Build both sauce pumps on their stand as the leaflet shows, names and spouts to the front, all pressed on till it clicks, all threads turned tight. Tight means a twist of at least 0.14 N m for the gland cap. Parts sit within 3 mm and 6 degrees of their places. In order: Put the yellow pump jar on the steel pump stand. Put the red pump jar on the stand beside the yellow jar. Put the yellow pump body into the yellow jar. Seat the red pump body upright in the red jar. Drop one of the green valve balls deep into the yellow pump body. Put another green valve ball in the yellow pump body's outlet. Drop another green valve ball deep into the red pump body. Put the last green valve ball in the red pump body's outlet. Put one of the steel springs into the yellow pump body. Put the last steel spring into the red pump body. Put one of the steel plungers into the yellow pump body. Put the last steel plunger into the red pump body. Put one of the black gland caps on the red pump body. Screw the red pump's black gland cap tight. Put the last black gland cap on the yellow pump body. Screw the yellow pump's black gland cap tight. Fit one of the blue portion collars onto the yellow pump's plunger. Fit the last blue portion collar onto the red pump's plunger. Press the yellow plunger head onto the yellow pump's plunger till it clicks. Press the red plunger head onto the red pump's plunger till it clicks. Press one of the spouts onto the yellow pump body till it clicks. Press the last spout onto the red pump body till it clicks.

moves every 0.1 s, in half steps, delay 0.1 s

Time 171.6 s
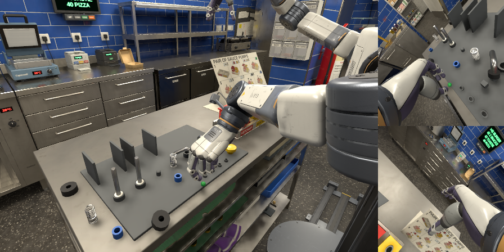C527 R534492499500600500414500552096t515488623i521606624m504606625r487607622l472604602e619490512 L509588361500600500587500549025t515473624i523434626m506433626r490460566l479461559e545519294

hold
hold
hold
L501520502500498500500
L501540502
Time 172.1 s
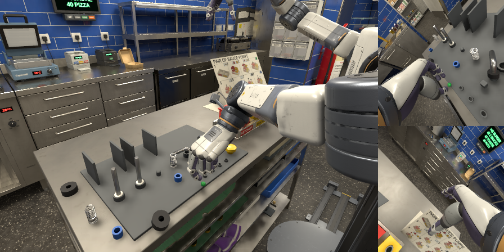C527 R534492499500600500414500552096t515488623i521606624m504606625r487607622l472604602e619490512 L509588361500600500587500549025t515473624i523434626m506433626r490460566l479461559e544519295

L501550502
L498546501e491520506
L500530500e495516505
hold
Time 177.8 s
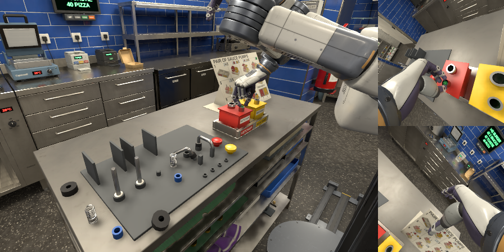C527 R534492499500600500414500552096t515488623i521606624m504606625r487607622l472604602e619490512 L552568442500600500600500500013t514468624i525440626m506440625r490457556l478458551e531495379

Li499494500r500502507l501502506
Li499500500r500500504l500500503
Lr500500502l500500503
Lr500500502l500500502
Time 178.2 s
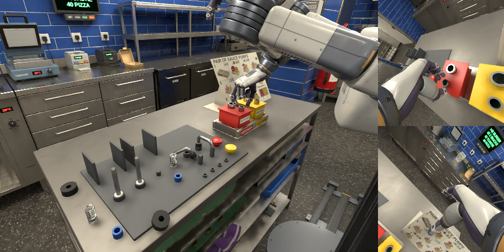C527 R534492499500600500414500552096t515488623i521606624m504606625r487607622l472604602e619490512 L552568442500600500600500500027t514474624i524432625m506432625r490459562l478460557e531495379

hold
Lr500500502
Lr500500502l501500501
L500488500
L498468499r500501501
L489462490l500501501
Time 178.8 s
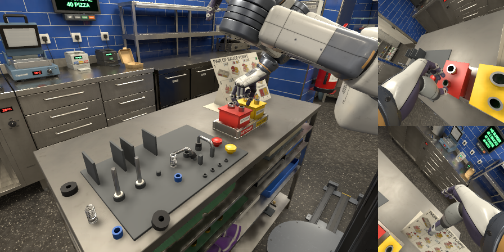C527 R534492499500600500414500552096t515488623i521606624m504606625r487607622l472604602e619490512 L552567442500600500600500499027t514474624i524432625m506432625r490459565l479460559e531495379

L475474478498500501500
L453496457t501502500i500497500m501497500e485496436
L430516438e478508409
L411528424i500498500e476520386
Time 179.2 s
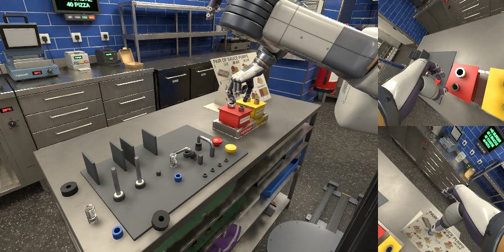C527 R534492499500600500414500552096t515488623i521606624m504606625r487607622l472604602e619490512 L546563436500600500600500500029t515475625i524431625m506431625r490460566l479461560e529493371

L405532414t500501500e481528375
L402534412e490532370
L402534410e501534371
L402534412e510532375
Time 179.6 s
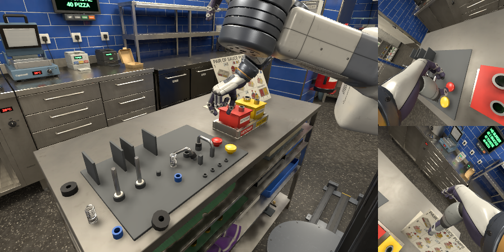C527 R534492499500600500414500552096t515488623i521606624m504606625r487607622l472604602e619490512 L526570420500600500600500499032t515476625i524430625m507429625r490460566l479461560e526498347

L400532411e519536383
L402532412e524536396
L400534413e528538404
L405532416e531530415
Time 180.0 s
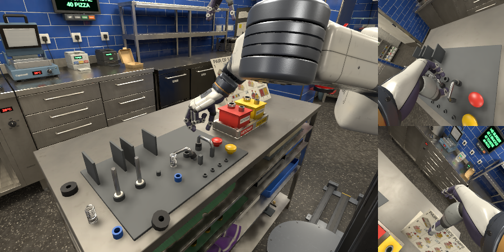C527 R534492499500600500414500552096t515488623i521606624m504606625r487607622l472604602e619490512 L506576402500600499600500499032t515476625i524430625m507429625r490460566l479461560e529505323

L408532419e530528428
L422526432e524522450
L440520448e519516462
L465510470
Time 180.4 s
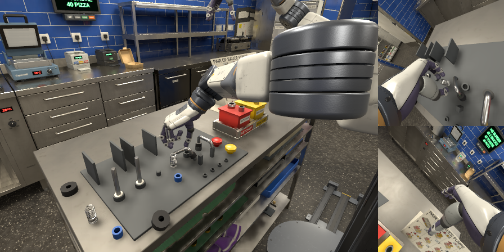C527 R534492499500600500414500552096t515488623i521606624m504606625r487607622l472604602e619490512 L489583386500600499600500499032t515476625i524430625m507429625r490460566l479461560e534511309

L484504488
L498500499
hold
hold
hold
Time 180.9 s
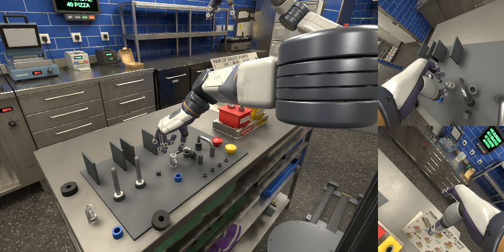C527 R534492499500600500414500552096t515488623i521606624m504606625r487607622l472604602e619490512 L486583384500600499600500499032t515476625i524430625m507429625r490460566l479461560e536512307

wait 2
L500518500502500499500
L500538500
L500548500
L500540500
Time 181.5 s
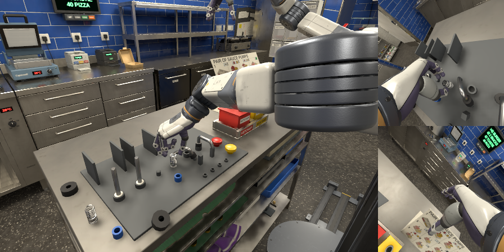C527 R534492499500600500414500552096t515488623i521606624m504606625r487607622l472604602e619490512 L486588384500600500600500500032t515476625i524430625m507429625r490460566l479461560e535513307

L500526500
hold
hold
Lt500494500i500505500m500505500
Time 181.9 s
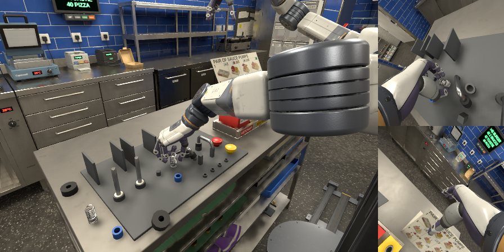C527 R534492499500600500414500552096t515488623i521606624m504606625r487607622l472604602e619490512 L486593384500600500600500500032t515476625i524430625m507429625r490460566l479461560e534515308

hold
Li500505500m500505500
Lt500495500i500505500m500505500
Lt500496500i500505500m500505500
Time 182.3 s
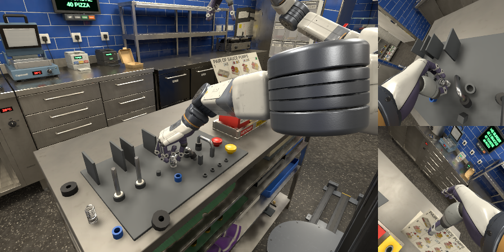C527 R534492499500600500414500552096t515488623i521606624m504606625r487607622l472604602e619490512 L486593384500600500600500500021t515471625i524435625m507435625r490460566l479461560e534515308

Lt500496500i500505500m500505500
Lt499500500i500506500m500505500
Lt500498500i500501500m500501500
Lt501493498i499502499m499502499l500500499
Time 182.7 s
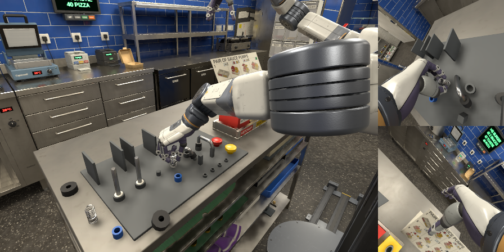C527 R534492499500600500414500552096t515488623i521606624m504606625r487607622l472604602e619490512 L486592384500600500600500499015t515470625i524440626m507440626r490460566l479461560e534515308

Lt502486496i499503498m499503498r500500497l501500498
Lt502484495i499506497m499505497l501500497
Lt501487496i499507498r500500497
Lt501487496i498508498m500506498r500500497l501500497
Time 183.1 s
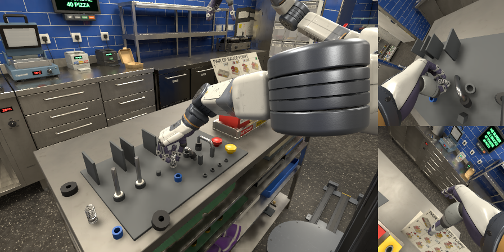C527 R534492499500600500414500552096t515488623i521606624m504606625r487607622l472604602e619490512 L486592384500600500600500500013t515467624i524439625m506440625r490460563l479461557e534515308

Lr500500497
Lr500500497l501499498
Lr500500497l500500498
L501486502
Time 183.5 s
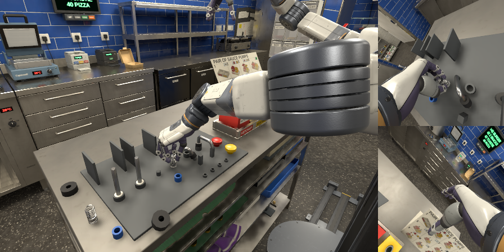C527 R534492499500600500414500552096t515488623i521606624m504606625r487607622l472604602e619490512 L486592384500600500600500500013t515467624i523439626m506440625r491460560l480461554e534515308

L501464502r500499498l500500498
L506432507500504500500
L517406516500508500500
L535400536500516500500r499499499l500499499
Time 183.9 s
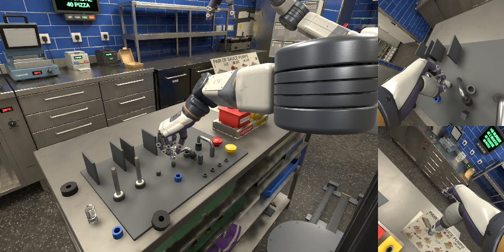C527 R534492499500600500414500552096t515488623i521606624m504606625r487607622l472604602e619490512 L487583385500600500600500498013t515467624i523439626m506440625r491460558l479461552e535514307

L556414562500526500500
L574436582498536501500e488462532
L583460594498540501500r500499499l500499499
L589476600499542498500
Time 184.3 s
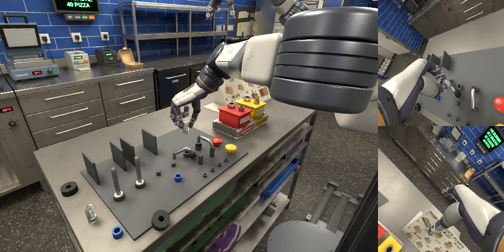C527 R534492499500600500414500552096t515488623i521606624m504606625r487607622l472604602e619490512 L499567398499600500598501478013t515467624i523439626m506440625r490459557l479460552e535508309

L591482600501542498500e475474562
L591482600502544499500t500487496r500498499l500499500e477470570
L591480602500544500500e477468578
L591482602500544500500e480470582
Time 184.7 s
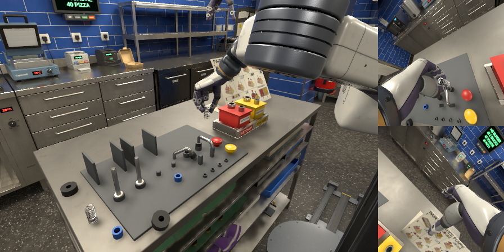C527 R534492499500600500414500552096t515488623i521606624m504606625r487607622l472604602e619490512 L517563418500600500587500451013t515467624i523439626m506440625r490457556l478458551e530501321

L591480602500544500500e484472589
L589480600501542498500e489476592
L589480600501542498500e492478595
L589482600502542499500e497480598
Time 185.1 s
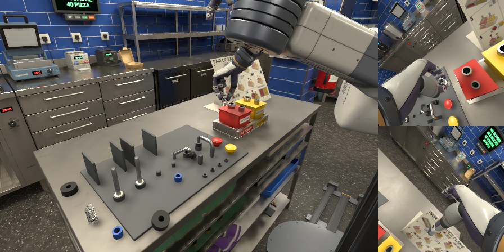C527 R534492499500600500414500552096t515488623i521606624m504606625r487607622l472604602e619490512 L535559438500600500568500427013t514467624i523439626m506440625r490457556l478458551e527496340

L591480602500544500500e502484599
L588480599500542500500e510486599
L586480597502542499500e513492594
L577488585502538499500e515498587
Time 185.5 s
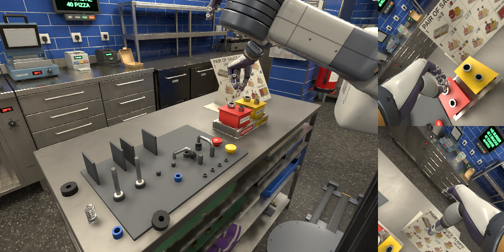C527 R534492499500600500414500552096t515488623i521606624m504606625r487607622l472604602e619490512 L554555458500600499544500410013t514467624i523439626m506440625r490457556l478458551e528492360

L561502566502530499500e513506571
L543518546500520500500
L521534525500510500500
L506534509
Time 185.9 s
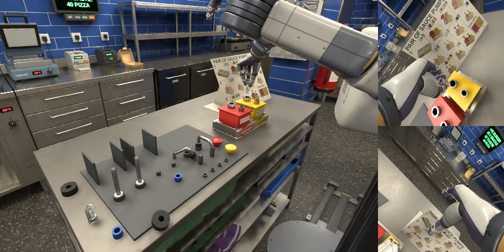C527 R534492499500600500414500552096t515488623i521606624m504606625r487607622l472604602e619490512 L565557471499600499526500403013t514467624i523439626m506440625r490457556l478458551e531492375

L501520502
L500506500502500499500
hold
hold
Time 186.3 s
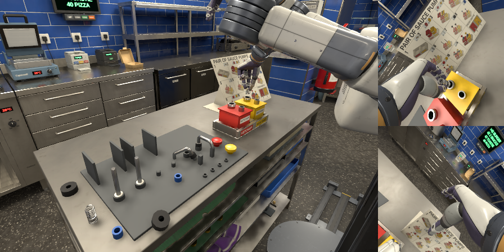C527 R534492499500600500414500552096t515488623i521606624m504606625r487607622l472604602e619490512 L566560472500600500525500403013t514467624i523439626m506440625r490457556l478458551e530495378

hold
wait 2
L499502498508500500500t502488496m500507497
L500506494523500502500
L501510489535500505500
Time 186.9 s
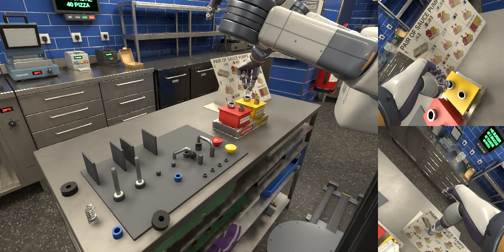C527 R534492499500600500414500552096t515488623i521606624m504606625r487607622l472604602e619490512 L566560472500600502525502403013t514467624i523439626m506440625r490457556l478458551e530496377

L503512487537500507500
L503512489531500506500
L503510495518500504500
L502508499507500502500
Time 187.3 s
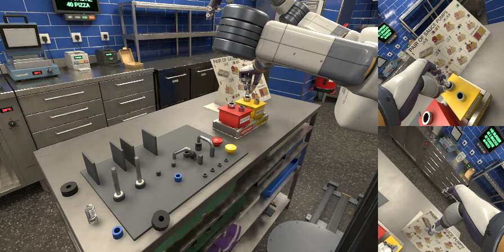C527 R534492499500600500414500552096t515488623i521606624m504606625r487607622l472604602e619490512 L566563470496597525525525406013t515468624i523440626m506440625r490457556l478458551e525504370

L501506498
L502504493
L502500491e501492496
L500500492
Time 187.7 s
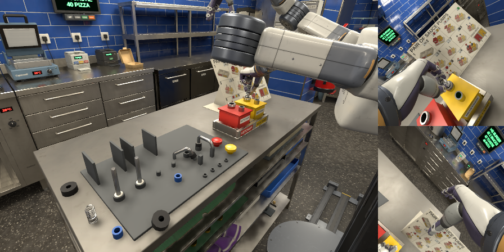C527 R534492499500600500414500552096t515488623i521606624m504606625r487607622l472604602e619490512 L566564470495596528524528407013t515468624i523440626m506440625r490457556l478458551e525507369

L501502496
L500506500496500499500
L500506506484500496500
L497506511475500492500
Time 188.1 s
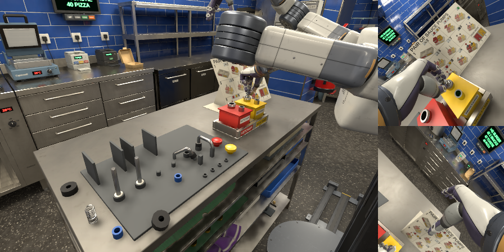C527 R534492499500600500414500552096t515488623i521606624m504606625r487607622l472604602e619490512 L566564469495596527525527407013t515468624i523439626m506440625r490457556l478458551e525506368

L498504515471500491500
L498506515471502493500
L497506513471502493500e520468536
L496506509482500494500e515480527
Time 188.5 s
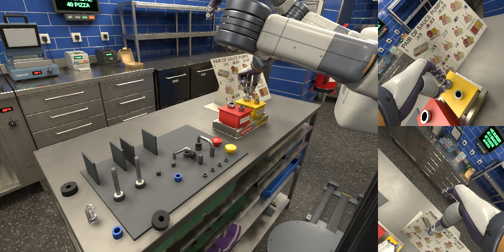C527 R534492499500600500414500552096t515488623i521606624m504606625r487607622l472604602e619490512 L566565471500600509525509404013t515468624i523439626m506440625r490457556l478458551e528499375

L499508504
L500510500
L500510500
L500508500
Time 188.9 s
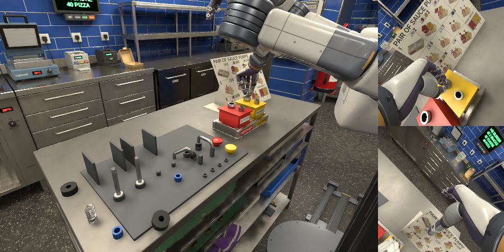C527 R534492499500600500414500552096t515488623i521606624m504606625r487607622l472604602e619490512 L566567472502600501525500403013t515468624i523440626m506440625r490457556l478458551e530497378

hold
hold
hold
Lt500490497i499506498m500504498
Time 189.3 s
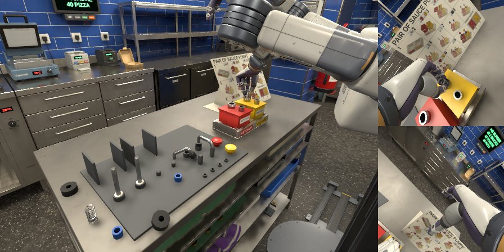C527 R534492499500600500414500552096t515488623i521606624m504606625r487607622l472604602e619490512 L566568472502600501525501403013t515468624i523440626m506440625r490457556l478458551e530498378

Lt500496499i500502499m500502499
Lt500501500i500499500m500499500
Lt500503500i500497500m500497500
Lt500505500i500495500m500495500
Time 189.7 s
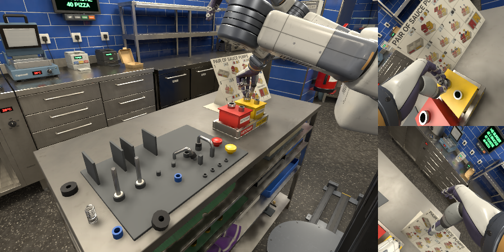C527 R534492499500600500414500552096t515488623i521606624m504606625r487607622l472604602e619490512 L566568472502600501525501403015t515469624i524438626m506439625r490457556l478458551e530498378

Lt500509500i500490500m500490500r500501502l500500502
Lt500506500i500493500m500492500r500502506l501502505
Lr500502504l500501503
Lm500499500r500502506l501502505
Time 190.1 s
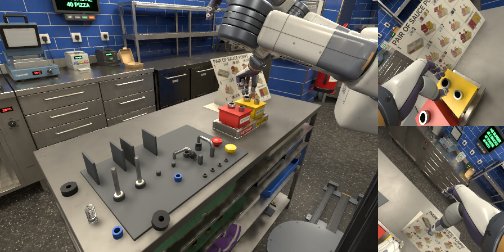C527 R534492499500600500414500552096t515488623i521606624m504606625r487607622l472604602e619490512 L566568472502600501525501403032t515477624i524430626m506430625r490458560l478459554e530498378

Lr500501505
Lr500501505l501501504
Lr500500502
Lr500500501
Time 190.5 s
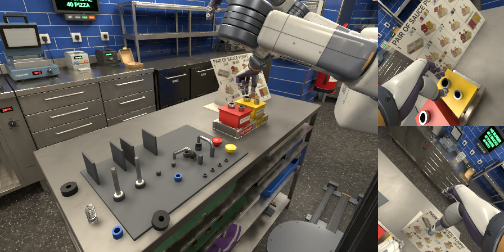C527 R534492499500600500414500552096t515488623i521606624m504606625r487607622l472604602e619490512 L566568472502600501525501403033t515477624i524430626m506430625r490460566l479461559e530498378

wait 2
L498476499
L495456495
L480458478501496502500
L461476456498492501500
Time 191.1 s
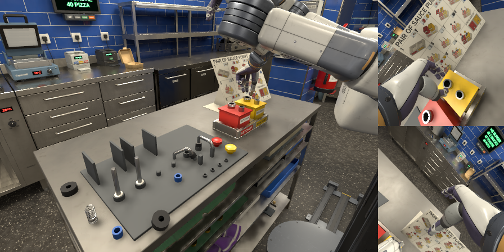C527 R534492499500600500414500552096t515488623i521606624m504606625r487607622l472604602e619490512 L565564472502600501525501403033t515477624i524430626m506430625r490460566l479461559e530496377

L438492430498488501500e484494417
L419502412500486500500e484500393
L407506399500484500500e487508375
L406506395500484500500e495516371
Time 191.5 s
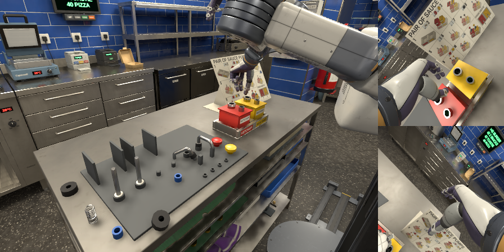C527 R534492499500600500414500552096t515488623i521606624m504606625r487607622l472604602e619490512 L554561459502600501532500405033t515477624i524430626m506430625r490460566l479461559e527494361

L406504395498482501500e503518373
L406506395498482501500e512522373
L406506395498482501500e519528379
L404504395498484501500e527530385
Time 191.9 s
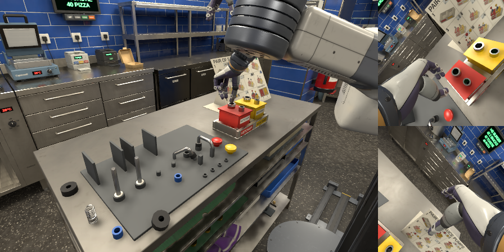C527 R534492499500600500414500552096t515488623i521606624m504606625r487607622l472604602e619490512 L535562438502600501544500410033t515477624i524430626m506430625r490460566l479461559e527498335

L403506393498484501500e534532394
L403506393500482500500e538532403
L406506395500482500500
L404504395499482502500
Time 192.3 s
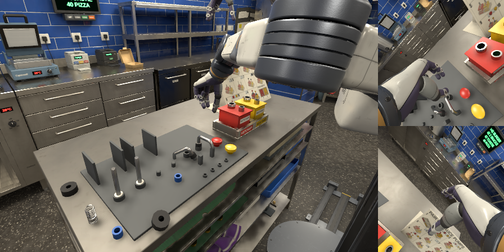C527 R534492499500600500414500552096t515488623i521606624m504606625r487607622l472604602e619490512 L515564416502600501554500416033t515477624i524430626m506430625r490460566l479461559e534505313

L403506393499482502500
L403506393498482501500
L406506395498482501500
L404504395498482501500e528516466
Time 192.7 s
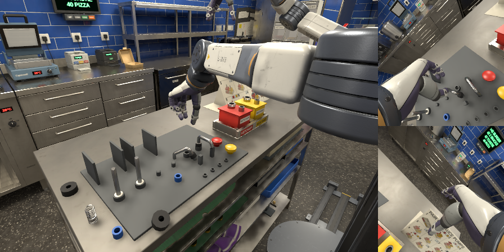C527 R534492499500600500414500552096t515488623i521606624m504606625r487607622l472604602e619490512 L496565395501600501564500423033t515477624i524430626m506430625r490460566l479461559e541512299

L404504395500484500500e524510473
L404504397501484502500e514510484
L403504393499482502500e510508489
L403506393498482501500
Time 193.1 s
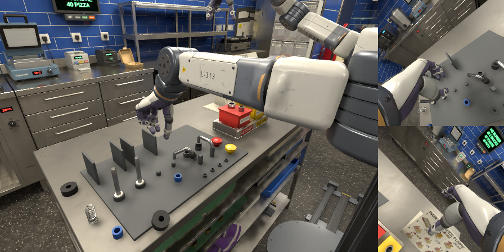C527 R534492499500600500414500552096t515488623i521606624m504606625r487607622l472604602e619490512 L474566371501600501574500432033t515477624i524430626m506430625r490460566l479461559e546515293

L404506395498482501500
L406508397498482501500
L406514397499482502500
L412526401501484502500e473496530
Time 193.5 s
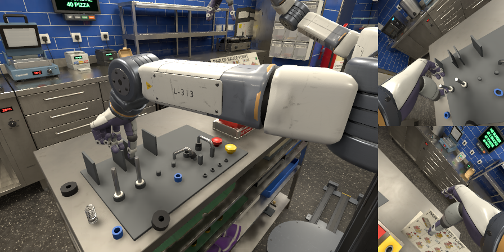C527 R534492499500600500414500552096t515488623i521606624m504606625r487607622l472604602e619490512 L457567352501600500581499441033t515477624i524430626m506430625r490460566l479461559e545516294

L429554422501486502500e471506531
L448574446499490502500e473516530
L471582470
L487564489
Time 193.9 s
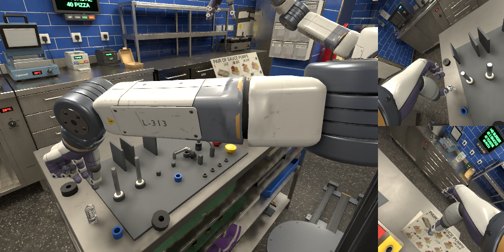C527 R534492499500600500414500552096t515488623i521606624m504606625r487607622l472604602e619490512 L443577336501600501586500449033t515477624i524430626m506430625r490460566l479461559e540517300

L498536499
hold
hold
L502500499
